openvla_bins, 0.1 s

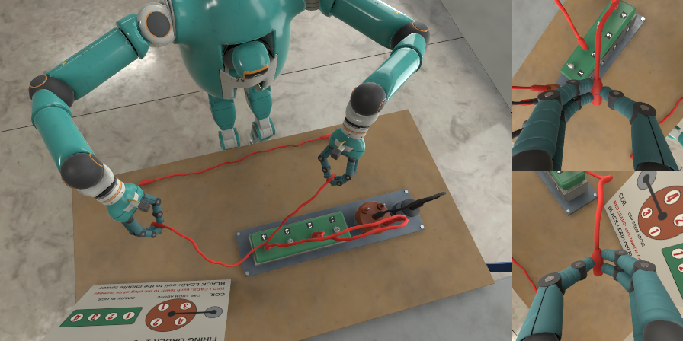R -257 138 734, 38 59 72, -33 81 -48, 8, tips 0 -12 144, 12 13 146, -12 12 146. L 207 16 781, -17 74 65, -75 -53 41, 8, tips 0 12 144, 12 -14 146, -12 -12 146. Base. Camera 951, 1 -34 -94

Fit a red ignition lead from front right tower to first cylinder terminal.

146 124 126 127 138 132 0 128 128 128 128 128 128 128 128 128 133 126 125 122 121 123 0 128 128 128 128 128 128 128 128 128 128 128 128
